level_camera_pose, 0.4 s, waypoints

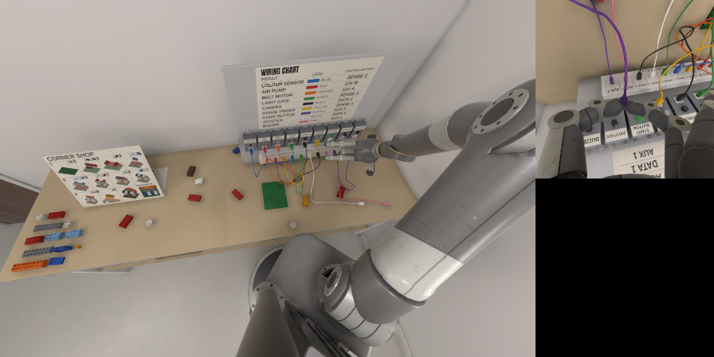R 388 702 514, -23 82 52, -97 -22 -9, 5, tips 0 -16 158, 30 127 155, 0 12 161, -30 126 155. Base. Head 33 62. Camera 924, 0 88 47, 100 0 0
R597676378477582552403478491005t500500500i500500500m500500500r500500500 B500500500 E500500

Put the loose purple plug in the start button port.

R586682390467582547406476475000t500508495i500499500m500488494 E499500
